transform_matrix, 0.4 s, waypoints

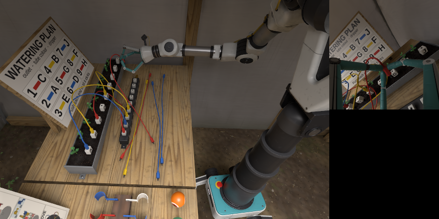R 622 -543 189, 94 -15 -29, -32 -26 -91, 9, tips 0 -10 164, 12 8 167, -8 3 164. Base. Camera 473 331 786, -8 -65 -76, -99 11 1
matrix: -0.062 -0.325 0.944 0.622 -0.954 -0.260 -0.152 -0.543 0.295 -0.909 -0.293 0.189; gripper: 0.009; thumb: 0.000 -0.010 0.164; index: 0.012 0.008 0.167; middle: -0.008 0.003 0.164
base: 0.000 0.000 0.000

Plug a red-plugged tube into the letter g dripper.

matrix: -0.118 -0.272 0.955 0.663 -0.920 -0.332 -0.209 -0.547 0.374 -0.903 -0.211 0.159; gripper: 0.000; thumb: 0.000 -0.006 0.162; index: 0.003 0.001 0.162; middle: -0.003 0.002 0.162
